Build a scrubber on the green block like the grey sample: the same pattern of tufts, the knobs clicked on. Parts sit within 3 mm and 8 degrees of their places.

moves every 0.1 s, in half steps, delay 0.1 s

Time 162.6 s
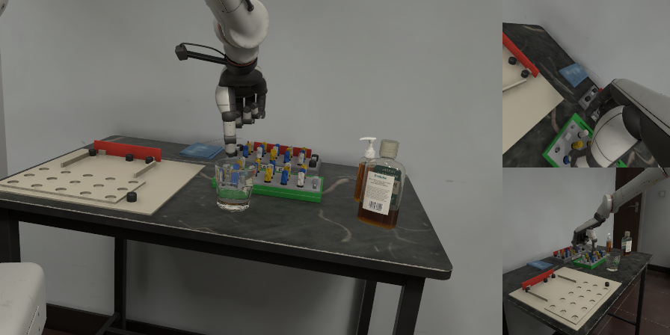C515 R492557506508600503495498600050t522517677i521615678m508562606r486557594l470556584e457453383

R425496518503476496500t500509500i500487500
R425496518503476496500t500510500i500488500
R423498520503474496500t500510500i500494500
R423500520503474496500t500502499i500495499
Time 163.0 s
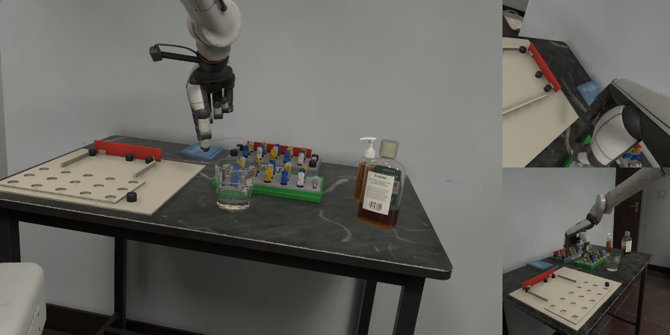C515 R475557510512599506476497597031t522528677i522600678m509561605r486557594l470556584e451453384

R425498518505476497500t501513497i502484496m500500497r500501497l500500498
R423498518505476497500t499503500i499499500m500501500r500501500l500499500
R425498518503476496500t500508499i500494499m500500499r500500499l500500499
R423500518503474496500t501517496i502486496m500500497r500501497l500500497
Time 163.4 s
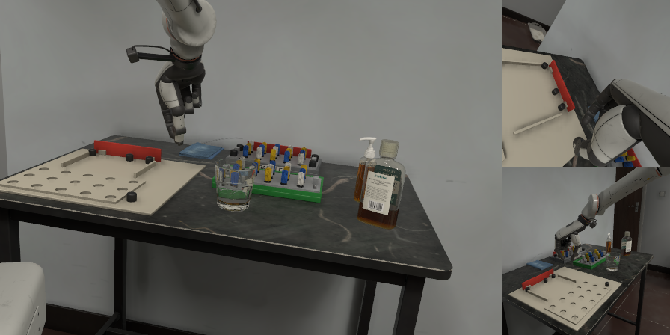C515 R457557515515598511456497590017t522539676i522591677m509562604r486557593l470555584e445455388

R425498518503474496500t500498501i499504501m500500501r500500501l500500501
R425498518503474496500
R425498520505476497500
R427498518505476497500
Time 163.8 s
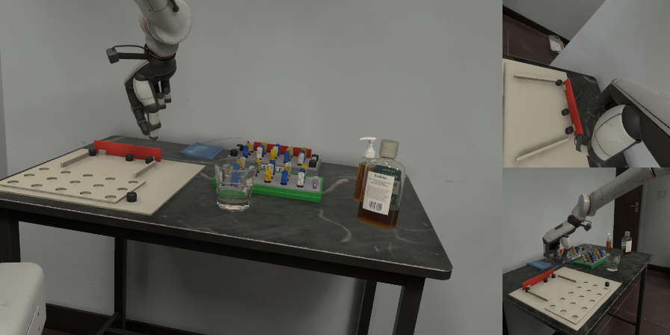C515 R442557519516598515441498580015t522541676i522591678m509562604r486557593l469555584e442457390

R425498518503474496500
R425498518503474496500
R427498518505476497500
R425498518505476497500
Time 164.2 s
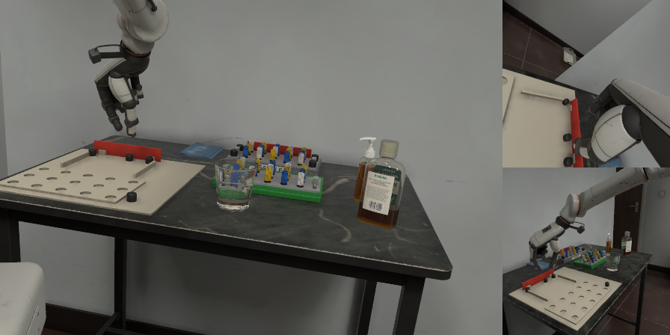C515 R426557524516597520426499568020t521537677i522595678m509562605r486557594l469555585e437462394

R429502517503476496500
R440512514502480498500
R452520512502484498500
R464524509502488498500
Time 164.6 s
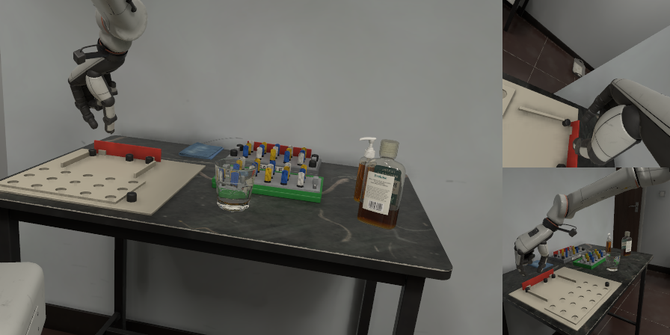C515 R410559529516596524415500553020t521537677i522595678m509562605r486557594l469555585e431470400

R477524505502492500500
R490524501i500501500l501500500
R498516500m499500500
R500506498
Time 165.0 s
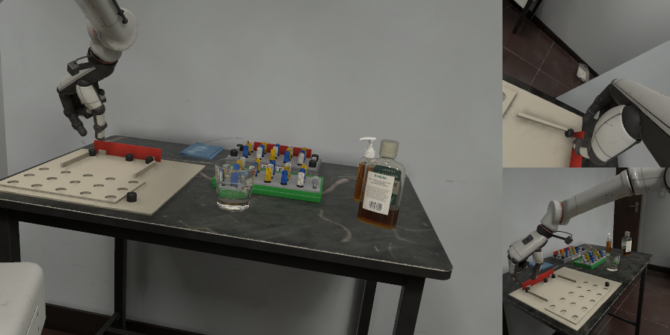C515 R405564530515595526413501549020t521537677i522595678m509562605r486557594l469555585e430473402

hold
hold
Ri500501500
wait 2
R502498498
hold
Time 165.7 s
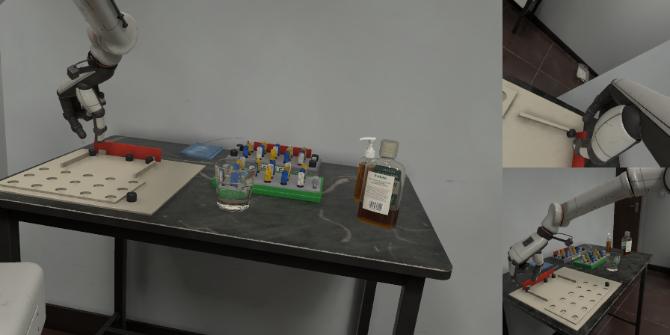C515 R405565530515595526413500549021t521537677i522596678m508562605r486557594l470555585e430473402

Ri501500500m499500500
hold
hold
R502510500t500506500i500495500
R502520500
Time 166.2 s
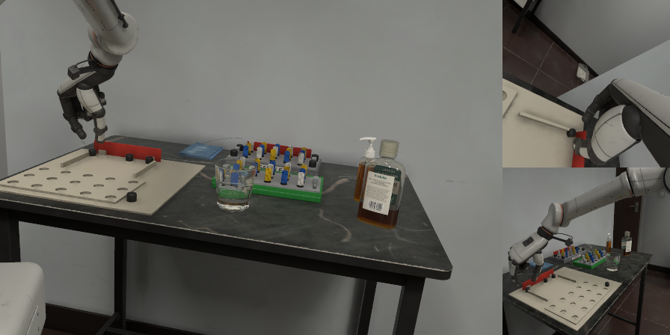C515 R405565530515595526413500549021t521537677i524595678m507562605r486557594l470555585e430473402

R502530498t500506500i500495500
R502528498t500505500i500495500
R502524498t500505500i501494500
R500516498t500505500i501494500m499500500
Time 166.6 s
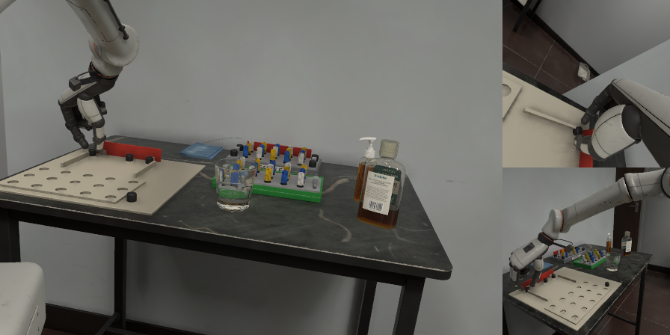C515 R406572530515595526413500549008t522545677i524588679m507562605r486557594l470555585e430477403

R500508498t500505500i501494500
Rt499505500i500494500
Rt500502499i499497499
Rt500504498i499496498m501500497r500500497l500500497
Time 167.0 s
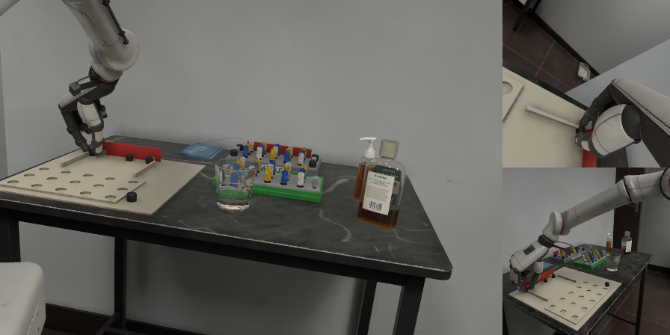C515 R406573530515595526413500549004t521548677i525584679m506562605r486557594l470555585e430477404

R500498498t501504498m501500495r500500496l501500496
R500480498m501500495r500500496
R500460498m501500496r500500496l501501497
R506434499500504500500m501500496r500501497
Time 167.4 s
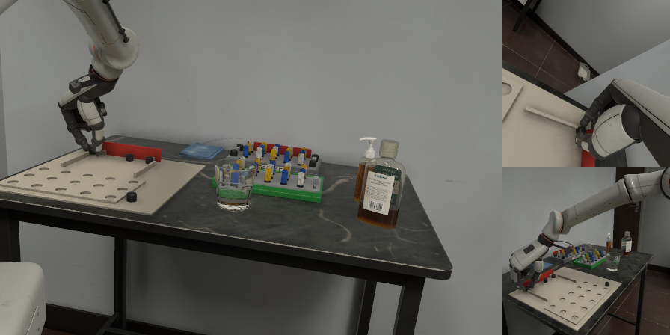C515 R406571530515595526413500549004t521548676i524584678m508562601r486557590l470556581e430476403

R517418496500508500500
R548424488500510500500i499497499r499501498l500501499
R581450481500510500500
R602474480498510500500
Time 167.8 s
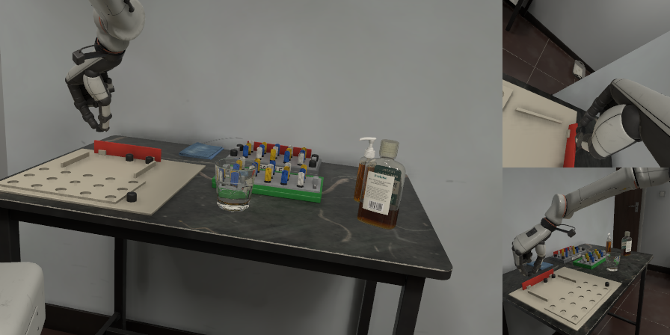C515 R416555528517595526416500555004t521548676i523584678m509563597r486558587l470557579e434466398

R608490478498510500500
R610498477498512500500
R610500475500512500500
R608498475500512498500
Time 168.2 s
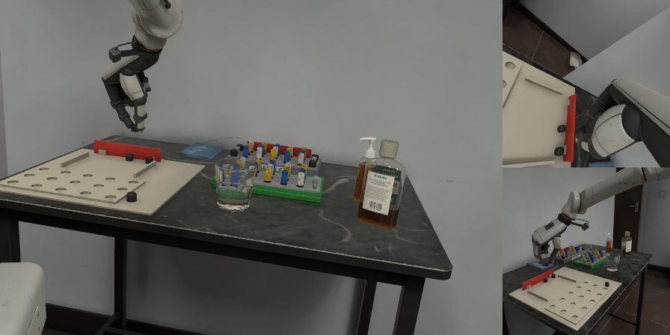C515 R439554524518595524421500561004t521548676i523584678m509562597r486558587l470557578e442462394

R610500475498510498500
R608496478498510498500
R612498477500512498500
R610498475500512500500
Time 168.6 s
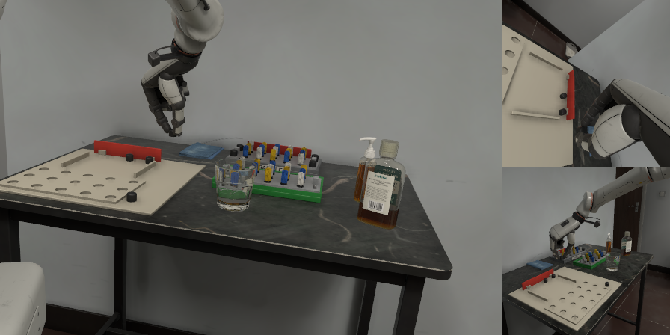C515 R460554519520595522425500567004t521548676i523584678m509562597r486558587l470557578e449460391

R610498475498512500500
R606498478498510498500
R606498476500510498500t499504499i500496499
R608496476500512498500
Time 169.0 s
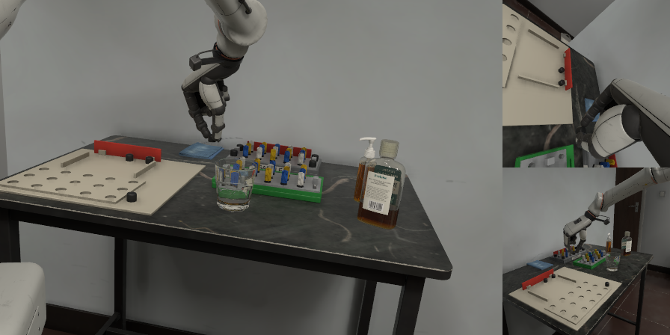C515 R487554514522595520432500573004t521548676i522584678m509562597r486558587l470557578e460462389

R606498476500512498500
R606498476500512500500
R606498476500510500500
R610496477500510498500
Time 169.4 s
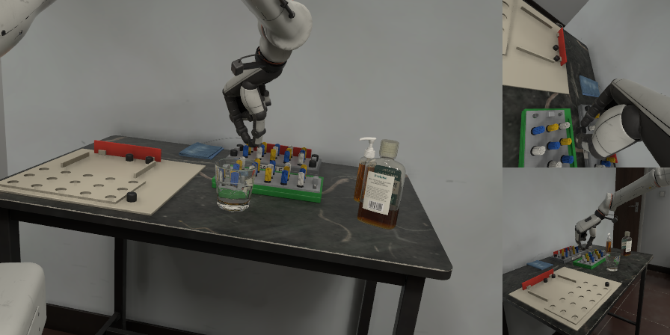C515 R511554509524595518438500579004t520548676i522584678m509562597r486558587l470557578e470466387

R606498476500512498500
R608500476500512498500
R604506478500512498500
R583522481500510498500
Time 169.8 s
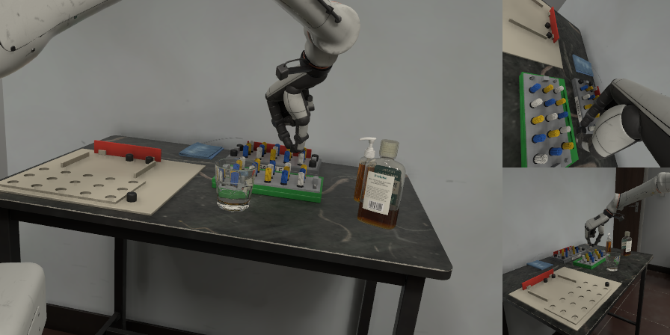C515 R534555504525595516445501584004t520548676i522584678m509562597r486558587l470557578e480475387

R558536486500508498500
R531538492
R513530496
R500514498
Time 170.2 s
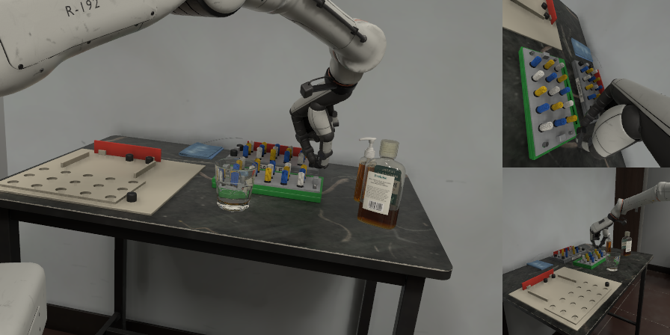C515 R543562502526595515448501585004t520548676i522584678m509562597r486558587l470557578e484481387

hold
hold
hold
hold
hold
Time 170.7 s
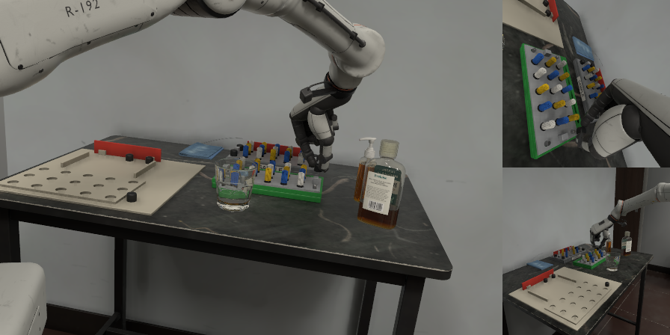C515 R543564502526595515448501585004t520548676i522584678m509562597r486558587l470557578e484482387

hold
R496496497
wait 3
R498500498
R497502494
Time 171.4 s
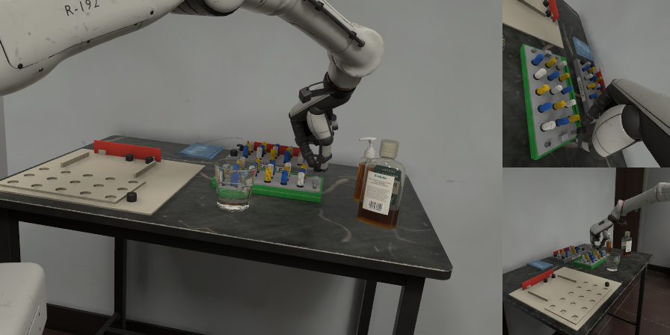C515 R543563502527595515448501585004t520548676i522584678m509562597r486558587l470557578e484481387

R495504489
R497504492
R498506498
R500508502
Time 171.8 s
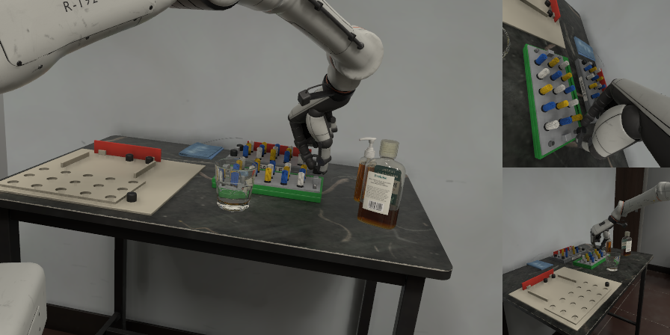C515 R542565501527595515448501585004t520548676i522584678m509562597r486558587l470557578e483480387

R500506502
R500504502
R500504500
R498508498
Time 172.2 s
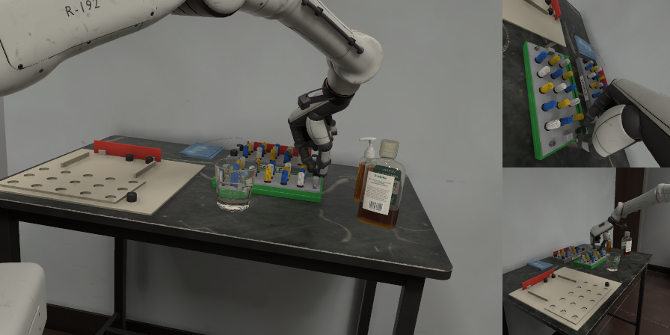C515 R543567502527595515448501585004t520548676i522584678m509562597r486558587l470557578e484482387

R499506496
hold
hold
hold
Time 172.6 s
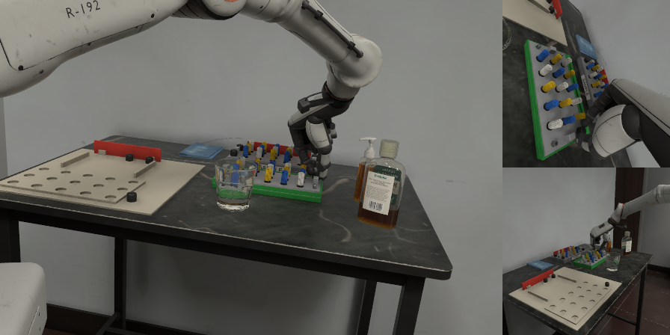C515 R543568502526595515448501585004t520548676i522584678m509562597r486558587l470557578e484482387

R498498498t500503499i500497499
Rt500501500i500499500
Rt500499500i500501500
R498496498t500499500
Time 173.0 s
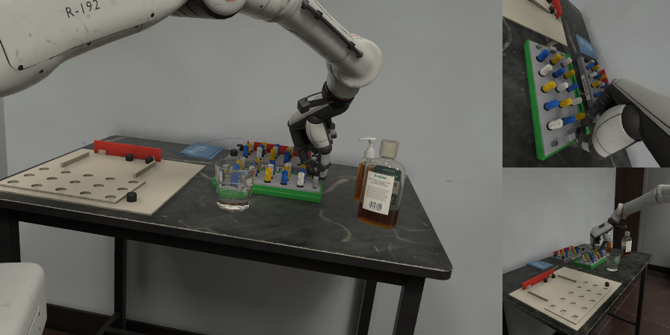C515 R543568501526595515448501585005t520547677i522584679m509562597r486558587l470557578e484482387

R498494498t500498500i500502500
R498490498t500498500i499503500
R492476499t501495500i499507500m500500501r500500501l500500501
R482462498500502500500t501491500i499511500m500500503r500500503l500500502
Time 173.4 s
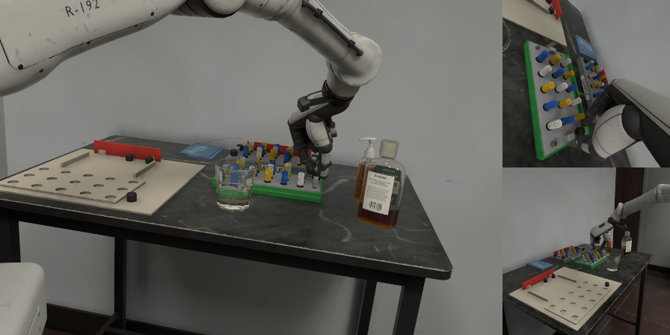C515 R542567501526595515448501585008t519545677i522586678m509563597r486558587l470557578e484482387

R456458496500508500500m500499505
R428464494500516500500t501495500m500499505r500500503l500500502
R406476493500520500500t501499500m500500503r500500503l500500502
R394488492500524500500m500500503r500500503l500500502
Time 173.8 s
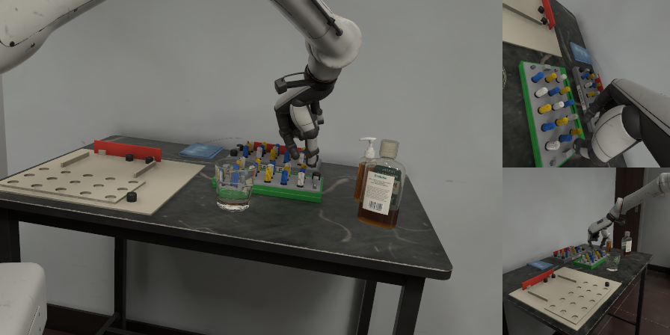C515 R531560501527595513455500589021t521537677i522596678m509562603r486558590l469557581e477470385

R390496491498526500500
R388496493498524500500r500499502l501499501
R392496491498522500500l501499501
R397498488498522500500l501499501
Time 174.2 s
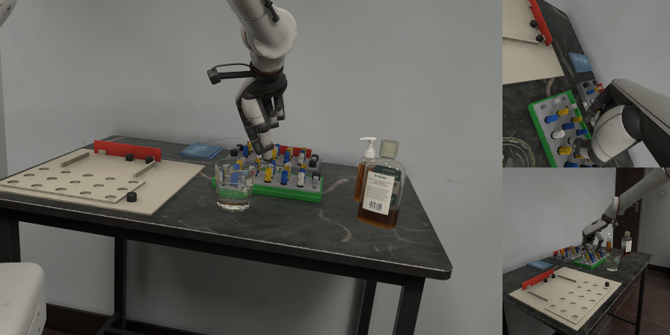C515 R506559499530595507474501597021t521537677i522597678m509561605r486557593l469556583e459452380

R409498484500522500500l501499501
R422496479500518500500l501499501
R433496475500516500500
R439498471498516500500
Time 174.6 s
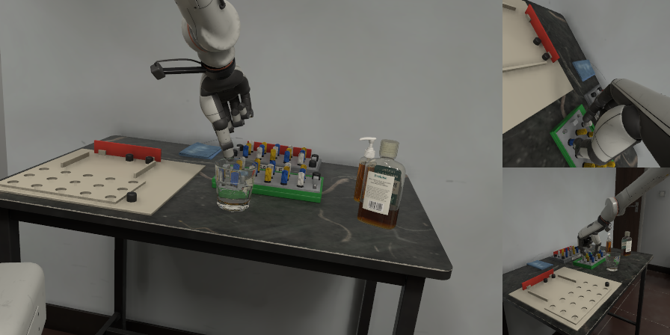C515 R490559496531595504487500599021t521537677i522597678m509561605r486557594l470555584e451446376

R444500466498516500500
R449498463498516500500
R449498457498516500500
R450498453498516500500
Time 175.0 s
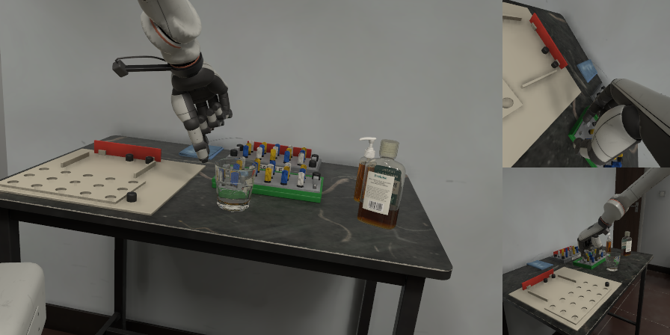C515 R478559488531595500499501600021t521537677i522597678m509561605r486557594l470555584e444441371

R450498451498516500500
R447498444498518500500
R438500435498522500500
R429502426498524500500
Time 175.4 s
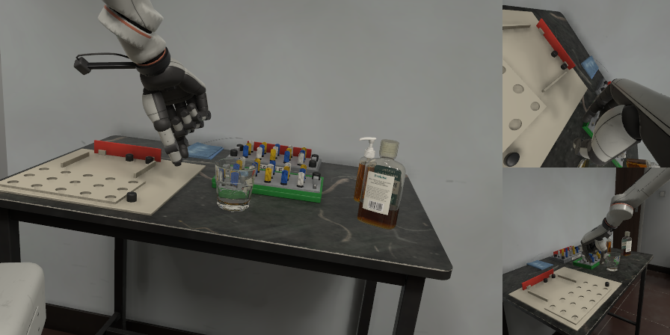C515 R467559477531595496511501599021t521537677i522597678m509561605r486557594l470555584e438436364

R428506423498524500500
R435516430498524500500
R451532447498522502500
R469542463498516502500
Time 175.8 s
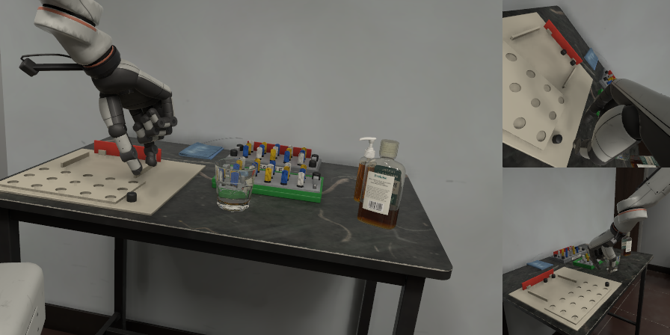C515 R451562461530595491530499595021t521537677i522597678m509561605r486557594l470555584e430432355

R487538480
R495524491
hold
R500502498
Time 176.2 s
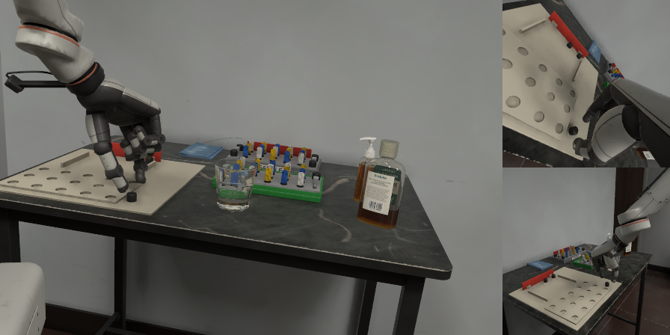C515 R449567458529595490533500594021t521537677i522597678m509561605r486557594l470555584e429433358

hold
hold
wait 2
R502498498
R504498499500502500500
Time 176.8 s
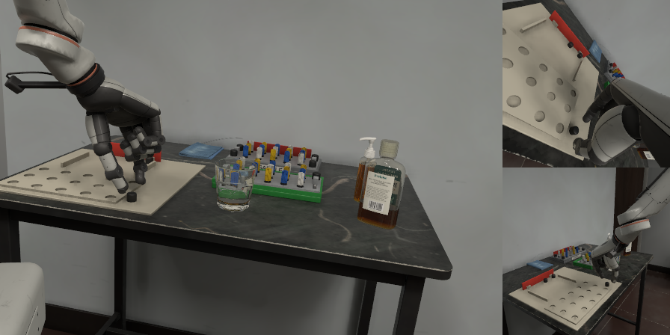C515 R449568458529595489533501595021t521537677i522597678m509561605r486557594l470555584e429433358

hold
hold
hold
R498506500t500505500i500494500
R496514501
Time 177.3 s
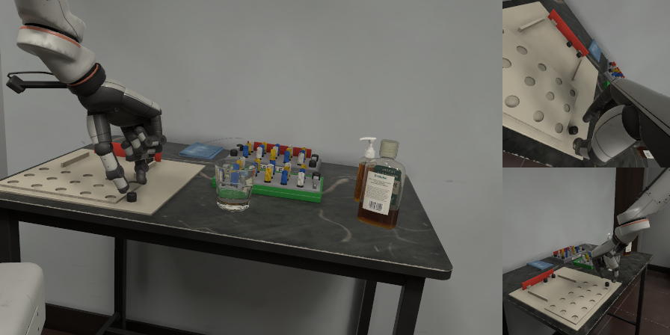C515 R449568459529595489534501594020t521538677i522596678m509561605r486557594l470555584e429433359

R496520501t500505500i500494500
R498520500t500504500i500493500
R500516498t500504500i500493500
R500512498t500504500i500493500
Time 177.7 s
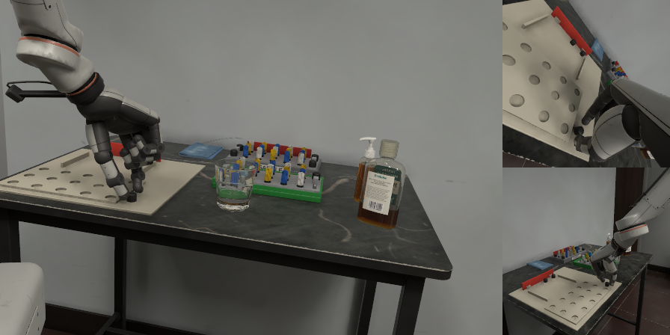C515 R448573459529595489534501594009t521544677i522587679m509562605r486557594l470555584e429435362

Rt500504500i501493500
Rt500504500i501493500
Rt500501500i501496499
Rt501504499i501495498m500500497r500501497l500501498
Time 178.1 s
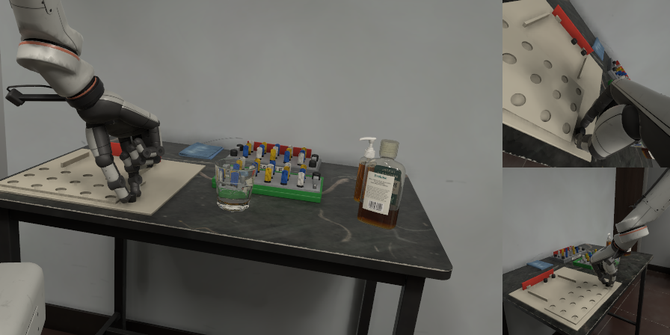C515 R448573459529595489533501594005t521546677i522582679m509562605r486557594l470555584e429435362

R502498498m500500495r500500496l500500497
R502484498i500497499r500500496l501500496
R502464500t500504499m500500496r500500496l501501496
R509444511500508500500
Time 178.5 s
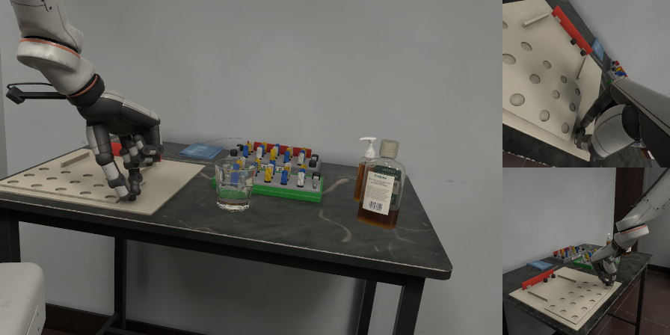C515 R449570459529595489533501594005t522546677i522582679m509562600r486557589l470556580e429434360

R519436525500518500500m500500497r500501497l500501498
R538456548498522500500
R557480570498524500500
R569496582498526500500
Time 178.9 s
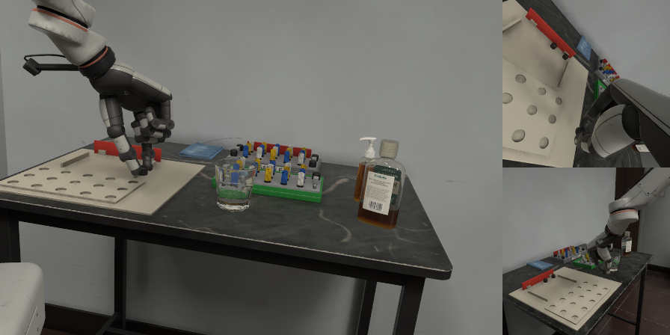C515 R454561466527595485545501589005t521546677i522582679m509562598r486558587l470557578e430434360

R571498584500526498500
R569498582502526498500
R568500580502526498500
R571498582502526498500
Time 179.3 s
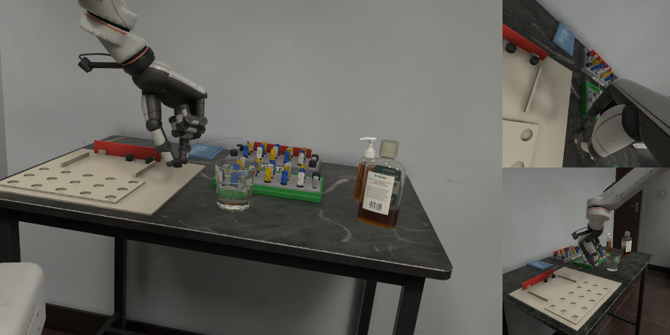C515 R471561486523595478564502577005t521546677i522582679m509562598r486558586l469557578e435447381

R569500582503526496500
R564498577503524496500
R559500571503520496500
R556500564503518496500
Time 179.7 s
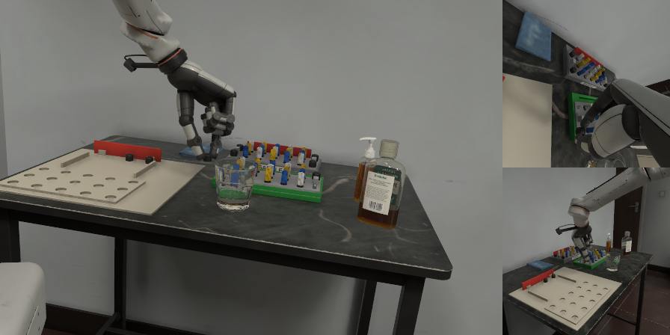C515 R485561503519595474577502564005t521546677i522582679m509562598r486558586l469557578e440465396

R549504555502516498500
R536508543502510498500
R521516525502504498500
R511512512
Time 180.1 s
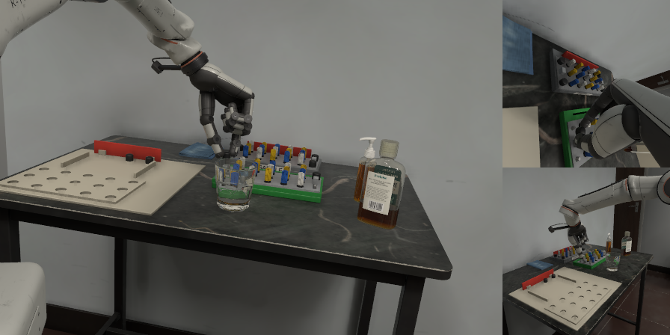C515 R492563512517595473582502557005t521546677i522582679m509562598r486558586l469557578e443482405

R504504503
hold
hold
hold
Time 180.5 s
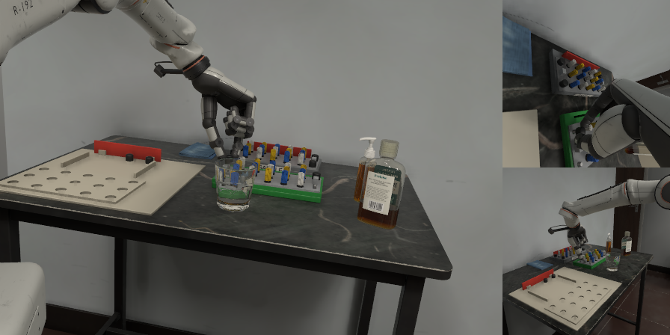C515 R493564512517595473582501557005t521546677i522582679m509562598r486558586l469557578e443483405

hold
R498498500
hold
hold
hold
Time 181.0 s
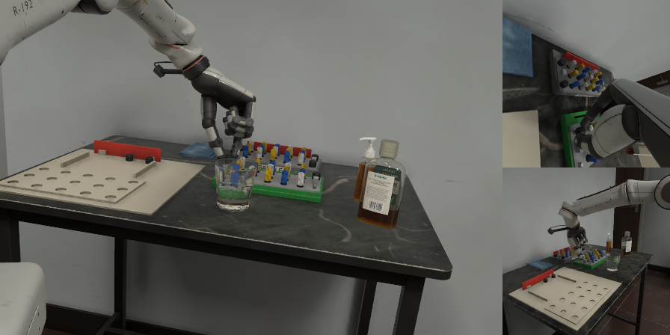C515 R493564513517595474582501557005t521546677i522582679m509562598r486558586l469557578e443483405

R498496498
R498498498
R496500499
R498504498
R501506496
R505506497
R505504497
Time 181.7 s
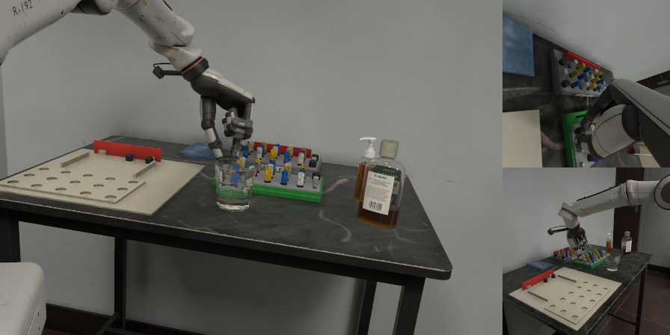C515 R493565513517595473582501557005t521546677i522582679m509562598r486558586l469557578e443483406

R503506496
R498508498
R498506500
hold
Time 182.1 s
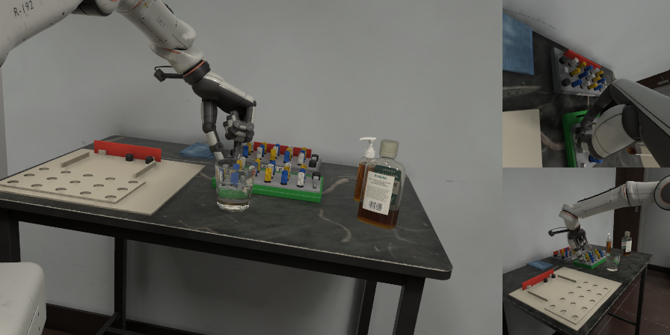C515 R493567513517595474582501557005t521546677i522582679m509562598r486558586l469557578e443484406

hold
Rt501504499m500500499r500501499
Rt500502499i500499499
R498500498t500499500i500501500m500500501r500499500
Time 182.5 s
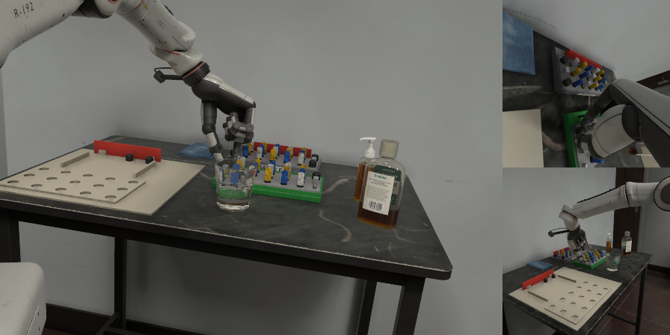C515 R493567513517595473582501557005t522546677i522582679m509562597r486558586l470557578e443484406

Rm500500501r500499501
R500496498t500498500i500502500
R500494498t500498500i500502500
R498490498t500496500i499503500
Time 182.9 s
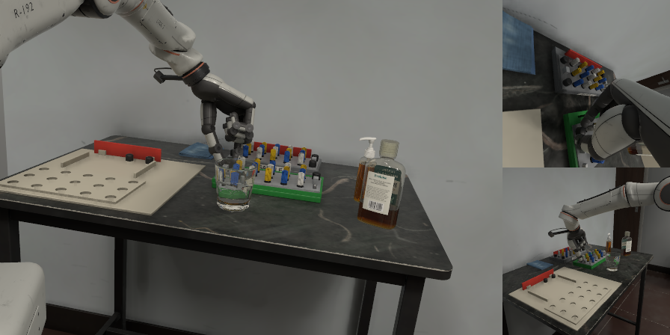C515 R493567513517595474582501557008t521544677i523584678m509562598r486557587l470557578e443484406

R490482499t500492500i499510500m500500502r500500503l500500502
R479472503500498500500t500492500i499512500m500499504l501498504
R458474510504490503500t500496500m500499505r500501504
R437482516505480507500m500500503r500500503l501499503
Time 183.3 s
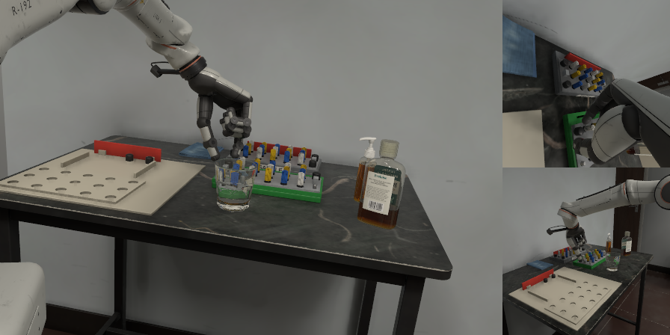C515 R490564514518595474581501558020t521536677i522594679m509562601r486557589l470556581e442483406

R425490518507472509500m500500503r500500503l500500502
R423496520507470511500l500500502
R423496520508470513500r499500502
R423498520508468513500
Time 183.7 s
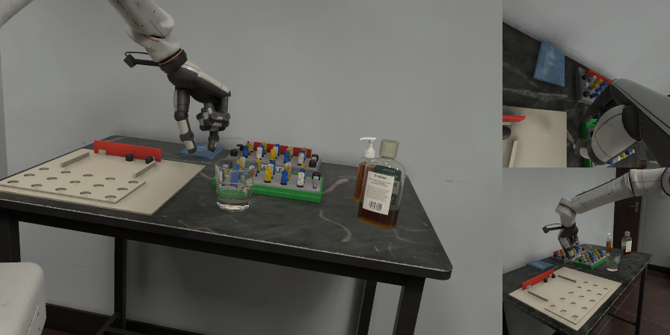C515 R472562519515597482565504576022t521536677i522597679m509562605r486557593l470555584e437473401

R421496519508468513500r500500501
R423498520508468513500
R420496521510468514500
R423496520510468514500
